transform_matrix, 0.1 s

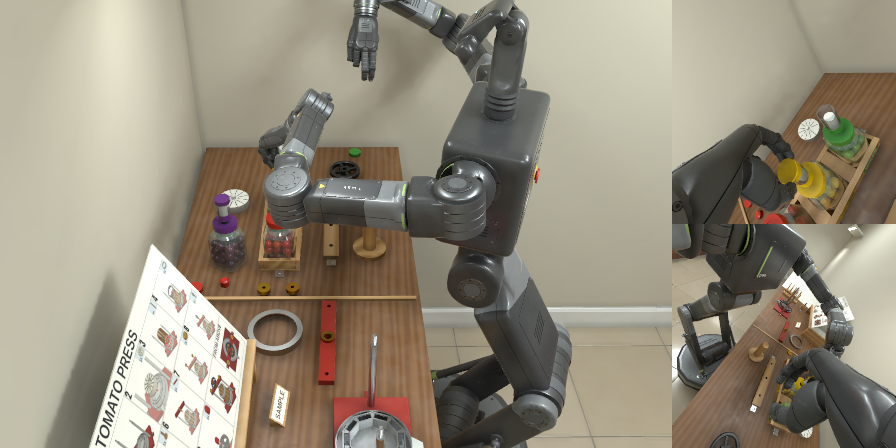R 370 -315 373, 2 0 -100, -29 96 0, 26, tips 15 26 124, 23 67 125, 7 67 125, -10 40 65, -21 39 59. L 513 -58 211, 2 2 -100, -100 6 -2, 27, tips 12 -24 124, 28 -64 125, 12 -68 125, -10 -42 57, -22 -42 51. Base. Camera -139 1238 1191, 28 -73 -63, -93 -36 0
right matrix: -0.958 -0.286 0.023 0.370 -0.286 0.958 0.004 -0.315 -0.023 -0.003 -1.000 0.373; gripper: 0.026; thumb: 0.015 0.026 0.124; index: 0.023 0.067 0.125; middle: 0.007 0.067 0.125; ring: -0.010 0.040 0.065; little: -0.021 0.039 0.059
left matrix: -0.060 -0.998 0.018 0.513 -0.998 0.060 0.017 -0.058 -0.018 -0.017 -1.000 0.211; gripper: 0.027; thumb: 0.012 -0.024 0.124; index: 0.028 -0.064 0.125; middle: 0.012 -0.068 0.125; ring: -0.010 -0.042 0.057; little: -0.022 -0.042 0.051
base: 0.000 0.000 0.000

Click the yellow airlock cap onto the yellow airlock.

right matrix: -0.958 -0.286 0.023 0.370 -0.286 0.958 0.003 -0.315 -0.023 -0.004 -1.000 0.373; gripper: 0.027; little: -0.021 0.039 0.060
left matrix: -0.061 -0.998 0.014 0.512 -0.998 0.061 0.018 -0.059 -0.019 -0.012 -1.000 0.205; gripper: 0.012; thumb: 0.022 -0.075 0.097; index: 0.020 -0.040 0.114; middle: 0.005 -0.040 0.111; ring: -0.010 -0.043 0.056
